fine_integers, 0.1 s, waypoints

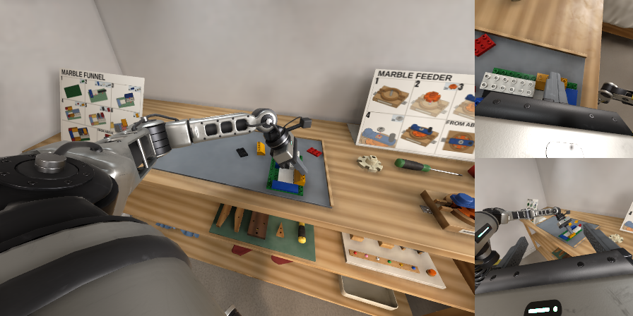R 368 -213 1134, 18 98 -9, 98 -18 2, 110. L 531 174 856, 31 -59 -74, -89 -46 -1, 0. Base. Head 43 40. Camera 100 56 1239, 56 52 -64, 68 -74 0
36778,-21327,113375,-14093,-11943,-13006,11000,53057,17405,85643,22480,-13747,8700,0,0,0,0,7440,7007

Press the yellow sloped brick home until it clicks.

37029,-21222,113396,-14120,-11937,-12975,11000,53192,17253,85440,22543,-13777,8581,36,6,5,-3,7417,7003
